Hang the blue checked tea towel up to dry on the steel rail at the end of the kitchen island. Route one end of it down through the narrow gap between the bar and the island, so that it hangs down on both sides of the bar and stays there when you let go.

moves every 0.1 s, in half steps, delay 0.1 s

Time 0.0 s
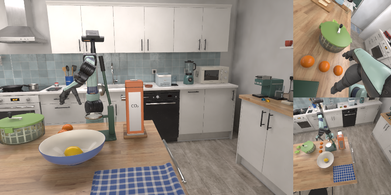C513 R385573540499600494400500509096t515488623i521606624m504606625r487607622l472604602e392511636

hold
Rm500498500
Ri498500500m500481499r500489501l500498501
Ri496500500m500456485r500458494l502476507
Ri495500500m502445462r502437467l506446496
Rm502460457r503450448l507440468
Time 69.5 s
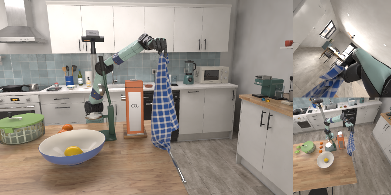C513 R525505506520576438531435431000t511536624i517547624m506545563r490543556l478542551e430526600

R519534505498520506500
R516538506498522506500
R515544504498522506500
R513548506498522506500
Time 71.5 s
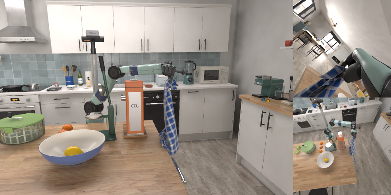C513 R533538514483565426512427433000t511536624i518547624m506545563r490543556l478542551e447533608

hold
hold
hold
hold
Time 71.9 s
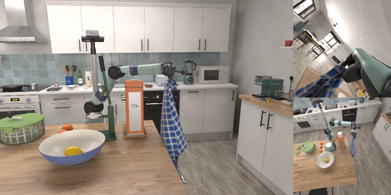C513 R533538514483565426512427433000t511536624i518547624m506545563r490543556l478542551e447533608

hold
hold
Ri509461471
hold
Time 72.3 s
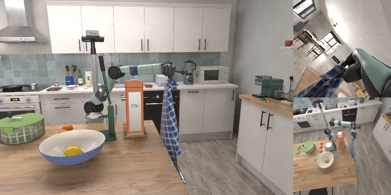C513 R533538514483565426512427433000t511536624i518547624m506545563r490543556l478542551e447533608

hold
hold
hold
hold
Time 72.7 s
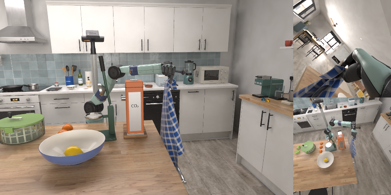C513 R533538514483565426512427433000t511536624i518547624m506545563r490543556l478542551e447533608

hold
hold
hold
hold
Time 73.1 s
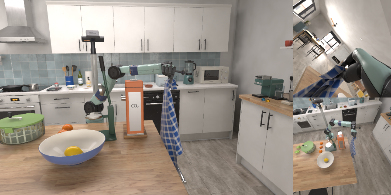C513 R533538514483565426512427433000t511536624i518547624m506545563r490543556l478542551e447533608

hold
hold
hold
hold
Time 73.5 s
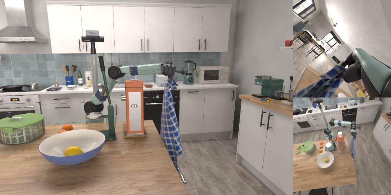C513 R533538514483565426512427433000t511536624i518547624m506545563r490543556l478542551e447533608

hold
hold
hold
hold
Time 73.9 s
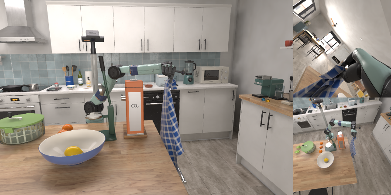C513 R533538514483565426512427433000t511536624i518547624m506545563r490543556l478542551e447533608

hold
hold
Ri509461471
hold
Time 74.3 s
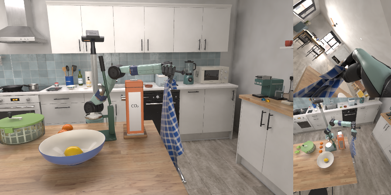C513 R533538514483565426512427433000t511536624i518547624m506545563r490543556l478542551e447533608

hold
hold
hold
hold
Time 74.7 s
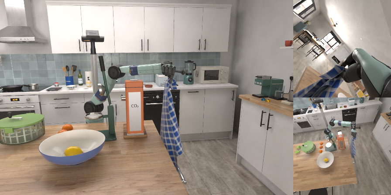C513 R533538514483565426512427433000t511536624i518547624m506545563r490543556l478542551e447533608

hold
hold
hold
R503510503497504500500
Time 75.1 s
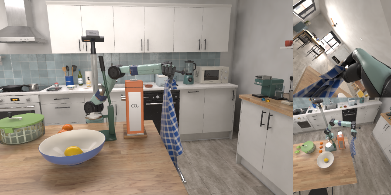C513 R533538514483565426512427433000t511536624i518547624m506545563r490543556l478542551e447533608

R508522509493508502500
R514538514489514507500
R517550520485518508500
R522564524485520508500
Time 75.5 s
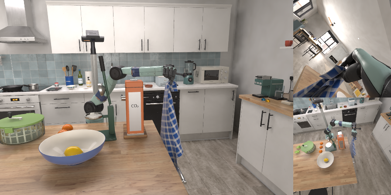C513 R534543516476561424510424436000t511536624i518547624m506545563r490543556l478542551e452536609

R522574524487522510500
R525582521491520508500
R527586515495518506500
R531590510499514504500
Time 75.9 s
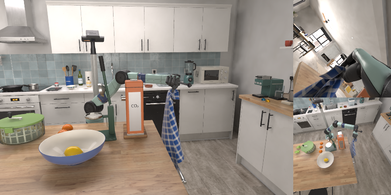C513 R538556519465555424506420440000t511536624i518547624m506545563r490543556l478542551e462545610

R539594506505510504500
R555590509506502502500t510541477
R570580516508492499500i509461471
R584562524509480495500
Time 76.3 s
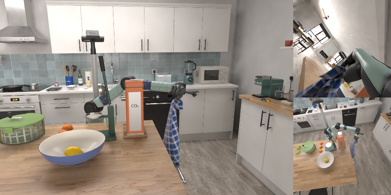C513 R546571521462556427506422437000t511536624i518547624m506545563r490543556l478542551e471557609

R592546530512470492500
R597534534511462491500
R598530535512460489500
R604534535512460489500
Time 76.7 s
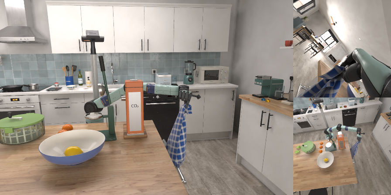C513 R562578526479562425514426434000t511536624i518547624m506545563r490543556l478542551e474562610

R607540534513460490500
R607554534514460493500
R601566532514458493500
R593580529515458494500
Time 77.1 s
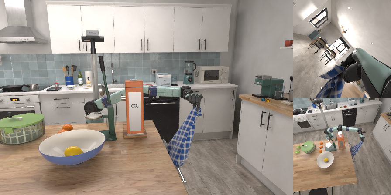C513 R580586532499569428526430433000t511536624i518547624m506545563r490543556l478542551e478570611

R586588525515460494500e507530485
R574600523515462494500e505530481
R565610523515466494500
R553616524515472497500
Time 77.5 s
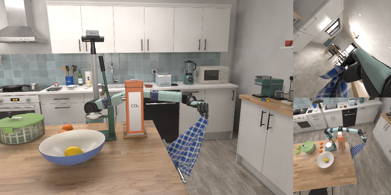C513 R594602537516575435539435435000t511536624i518547624m506545563r490543556l478542551e479575608

R542622525517480498500
R529624524520486498500
R518626528520490498500
R505626528521492500500
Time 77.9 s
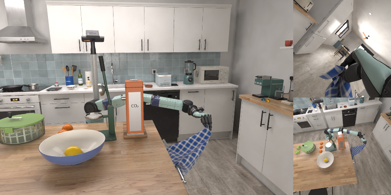C513 R600623541523581445545441432000t511536624i518547624m506545563r490543556l478542551e481583607

R497626529520494501500
R488626524520492504500
R482626521519490503500e495508481
R476620516517486501500
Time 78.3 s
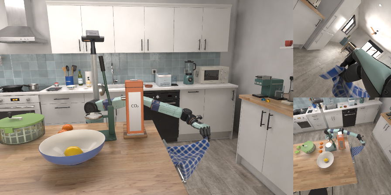C513 R599645546524586456549450428000t510536624i518547624m506545563r490543556l478542551e481585606

R474612515516484500500
R478592510513486500500
R482572506512488502500
R488544505
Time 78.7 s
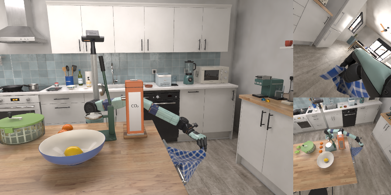C513 R596661548527590464555456429000t510536624i518547624m506545563r490543556l478542551e480585603

hold
hold
hold
hold
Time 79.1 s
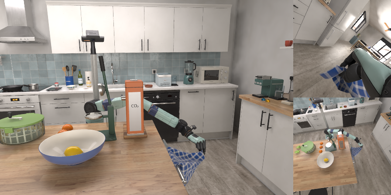C513 R595664549527590466556457429000t510536624i518547624m506545563r490543556l478542551e480585602

hold
hold
hold
hold
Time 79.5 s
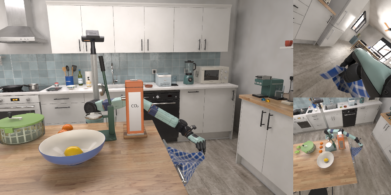C513 R595664549527590466556457429000t510536624i518547624m506545563r490543556l478542551e480585602

hold
hold
R509500511503498500500i509462472
R517500520506496499500
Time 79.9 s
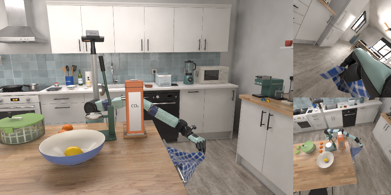C513 R595664549527590467556457429000t510536624i518547624m506545563r490543556l478542551e480585602

R527498530507494501500
R530498536508492499500
R533498538510492501500
R532498540510492501500
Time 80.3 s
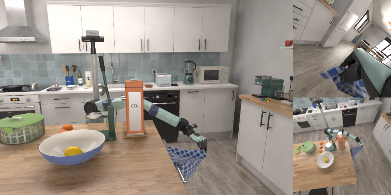C513 R600664555528592472559461429000t510536624i518547624m506545563r490543556l478542551e481588603

R530498536508494499500
R526498532508494499500
R517500520
hold
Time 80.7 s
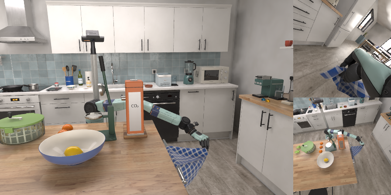C513 R604664560529593477561464430000t510536624i518547624m506545563r490543556l478542551e482591604

hold
hold
hold
hold
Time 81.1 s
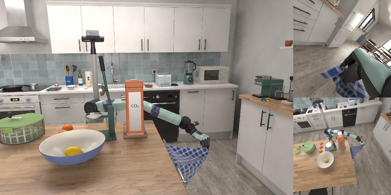C513 R605663561529593478561464430000t510536624i518547624m506545563r490543556l478542551e482592604

R500498500499500502500t510536482i507467478m500500501r500500501
R502494501t506511495i501492495m500499505r500499504l501499503
R500490503496498502500t505480501i498525502m500500506r500498508l501497505
R500490503496498502500t505469501i498537502m500498508r500499506l500498504
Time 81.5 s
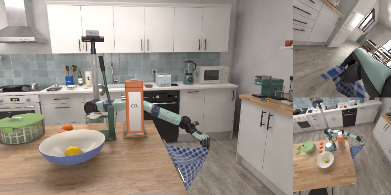C513 R605663561528593477562464430000t511534623i517551624m506544567r490541560l479540554e482592604

R500488503496498502500t505465500i498540500m500498505
R502488501496498502500t501482500i499524499m500499504r500500502l500500502
R502486501495498503500t500495499i500509499m500501503r500500502
R503486503495498503500t500501500r500500502
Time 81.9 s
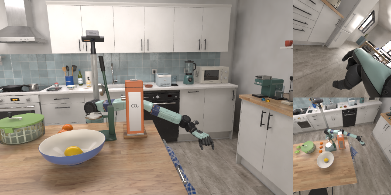C513 R605661561527593475563463432048t515503624i515590625m506543573r490541564l478539557e482590604

R502484504i500499500l501500502
R502484504496500502500t500501500r500499501
R502482504
R501478506496500499500l500500501
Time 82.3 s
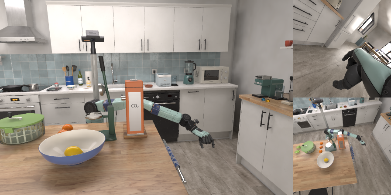C513 R605658562526593473564462433047t515504624i515589625m506543574r490540566l479539559e482589605

R499470507
R499464510497502497500
R498454514497504497500
R497444519497506497500
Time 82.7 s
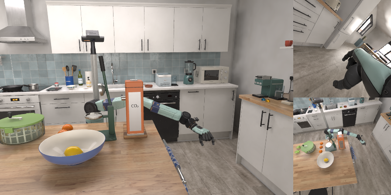C513 R605653563527592471563460433047t515504624i515589625m506543574r490540566l479539560e482585607

R496426523495508496500e491452514
R494414526494508495500
R494400529492508494500
R493396530492508494500
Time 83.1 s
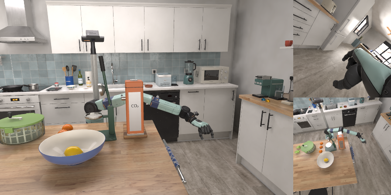C513 R604639567529590467559456432047t515504624i515589625m506543574r490540566l479539560e480576610

R494398529492506494500
R495406525494506495500
R496424517494504495500
R497444513
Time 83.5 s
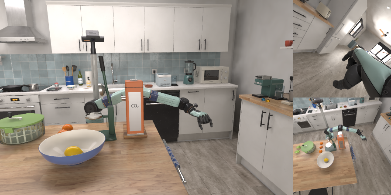C513 R603623571531587462555451432047t515504624i515589625m506543574r490540566l479539560e478567613

R499466507497502497500
hold
hold
hold
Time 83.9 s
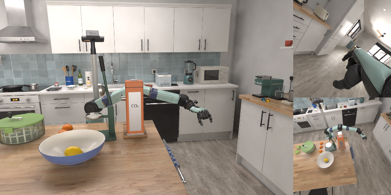C513 R603618572531587461553450432047t515504624i515589625m506543574r490540566l479539560e477566615

hold
hold
hold
hold
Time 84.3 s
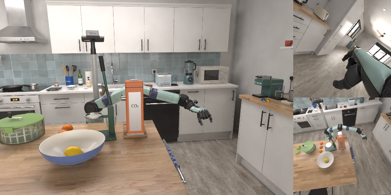C513 R603618572531587461553450432047t515504624i515589625m506543574r490540566l479539560e477566615

hold
hold
hold
hold
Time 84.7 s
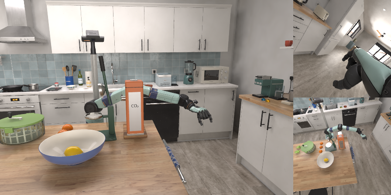C513 R603618572531587461553450432047t515504624i515589625m506543574r490540566l479539560e477566615

hold
hold
hold
hold
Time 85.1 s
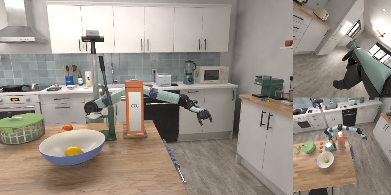C513 R603618572531587461553450432047t515504624i515589625m506543574r490540566l479539560e477566615

hold
hold
hold
hold
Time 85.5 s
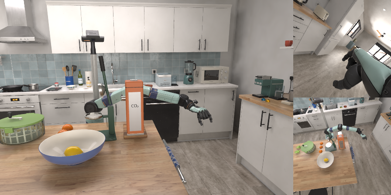C513 R603618572531587461553450432047t515504624i515589625m506543574r490540566l479539560e477566615

hold
hold
hold
hold
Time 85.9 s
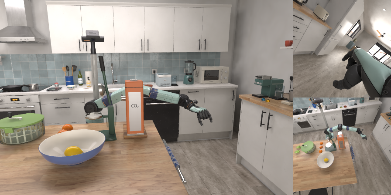C513 R603618572531587461553450432047t515504624i515589625m506543574r490540566l479539560e477566615

hold
hold
hold
hold
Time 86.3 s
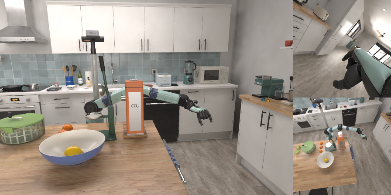C513 R603618572531587461553450432047t515504624i515589625m506543574r490540566l479539560e477566615

done
